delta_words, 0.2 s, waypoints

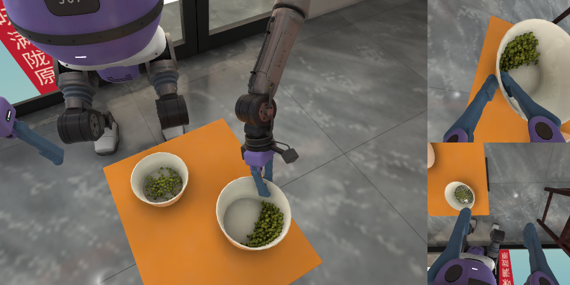R -306 385 213, 0 100 0, -98 0 -21, 100. L 138 633 274, 19 81 -55, -55 -38 -74, 5. Camera 1159, 1 84 55, 100 -1 0

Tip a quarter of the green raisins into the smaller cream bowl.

R right 0 L right 2 down 14 near 1 tipnear 1 close 5
